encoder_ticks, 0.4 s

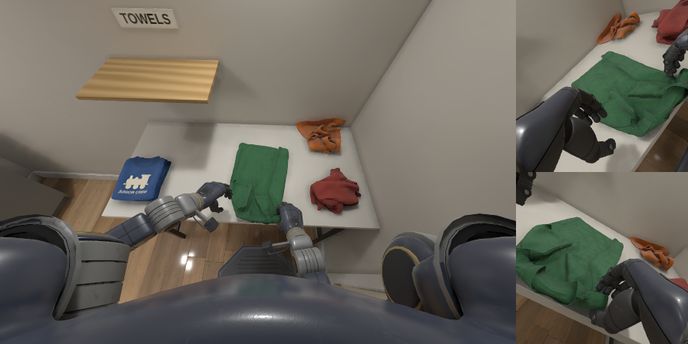R joints 13 -52 -21 115 -17 -13 13, 281 -81 31, 26 19 -95, 96 -6 26, 30, tips 15 24 124, 21 69 126, 4 69 125, -13 70 121, -28 72 109. L joints -82 -54 42 129 18 -43 34, 313 121 102, 2 -17 -99, -89 44 -9, 36, tips 15 -21 124, 21 -72 125, 4 -72 125, -12 -73 121, -27 -74 110. Torso joints 630. Base. Head 0 60. Camera 97 1 695, 50 0 -87, 0 -100 0
2191,1460,1811,3352,1856,1903,2199,30,15,24,124,21,69,126,4,69,125,-13,70,121,-28,72,109,1112,1432,2527,3516,2256,1556,2430,36,15,-21,124,21,-72,125,4,-72,125,-12,-73,121,-27,-74,110,630,0,0,2048,2047,2730

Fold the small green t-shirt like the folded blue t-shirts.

2155,1466,1817,3397,1875,1838,2198,30,15,24,124,21,69,126,4,70,125,-13,70,121,-27,72,110,1112,1432,2527,3516,2256,1556,2430,36,15,-21,124,21,-73,125,4,-73,125,-12,-73,121,-28,-74,110,630,0,0,2048,2046,2728
